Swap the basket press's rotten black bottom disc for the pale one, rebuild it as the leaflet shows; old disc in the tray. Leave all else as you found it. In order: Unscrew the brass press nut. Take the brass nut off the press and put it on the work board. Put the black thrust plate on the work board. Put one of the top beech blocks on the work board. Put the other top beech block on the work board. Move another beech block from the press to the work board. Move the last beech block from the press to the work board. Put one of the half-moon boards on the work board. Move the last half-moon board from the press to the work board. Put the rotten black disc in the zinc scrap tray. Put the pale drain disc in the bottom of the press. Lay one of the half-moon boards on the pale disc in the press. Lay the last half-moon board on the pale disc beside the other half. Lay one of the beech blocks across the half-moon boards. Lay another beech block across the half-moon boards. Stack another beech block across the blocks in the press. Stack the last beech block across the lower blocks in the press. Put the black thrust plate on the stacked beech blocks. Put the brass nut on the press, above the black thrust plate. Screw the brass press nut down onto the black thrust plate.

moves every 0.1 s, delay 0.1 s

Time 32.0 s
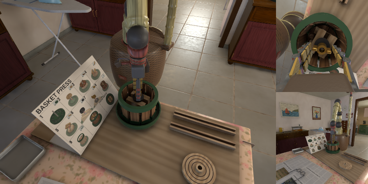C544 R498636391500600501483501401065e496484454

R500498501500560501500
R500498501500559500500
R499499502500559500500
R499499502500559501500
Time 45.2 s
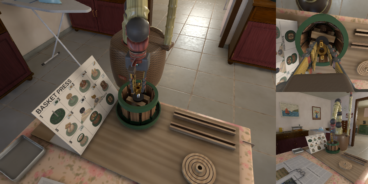C544 R498627389500600501597500476029e496481459

R503491459500521500500
R504502448500525500500
R504506445500526501500
R504508446499527501500
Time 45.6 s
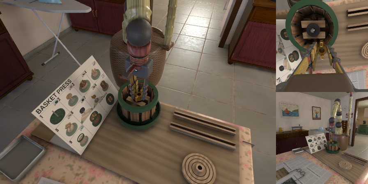C544 R499625369500600502583501445029e496486446

R504511449499528500500
R504519453498529500500
R504527456498529500500
R504536461498529501500
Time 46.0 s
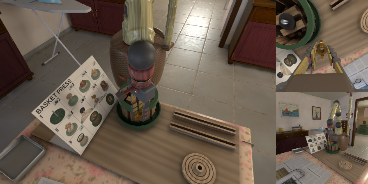C544 R501633349500600501555501417029e497497429

R503541465499528501500
R503545469499527500500
R503545472499525500500
R502546480499519500500
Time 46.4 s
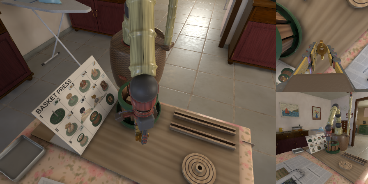C544 R502652335500600502520502402029e498512413

R501545488498512500500
R500538496498506500500
R500527501
R500516502
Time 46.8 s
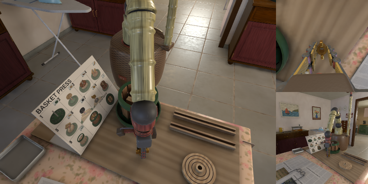C544 R502668331500600501509501400029e499524405

R500509502
R500504501
hold
hold
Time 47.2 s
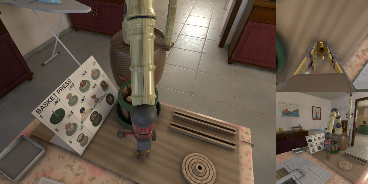C544 R503670331500600500509500400029e499526404

R500501501500500500513
hold
hold
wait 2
R500499502
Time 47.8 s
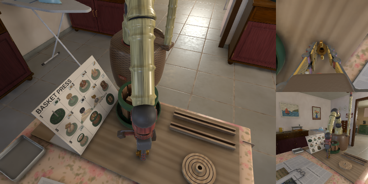C544 R503671331500600501509500400032e499526404

hold
hold
hold
hold
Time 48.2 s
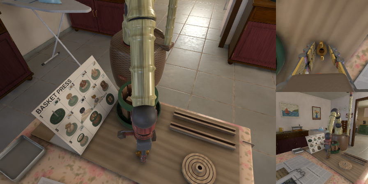C544 R503671331500600500509500400042e499526404

hold
R500490501
R499480502500500500525
R499463504500503500500
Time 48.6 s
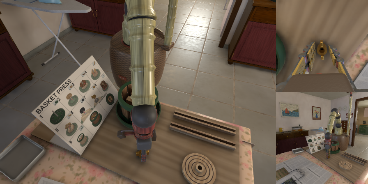C544 R503669331500600501509500400042e499525404

R499452509500506500500
R499446517500514500500
R498448527500521500500
R497450533501526500500
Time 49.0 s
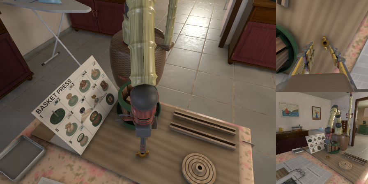C544 R502649337500600500491500400054e498509416

R496452535501528500500
R495459540501530501500
R495467547501531501500
R496479554501531500500
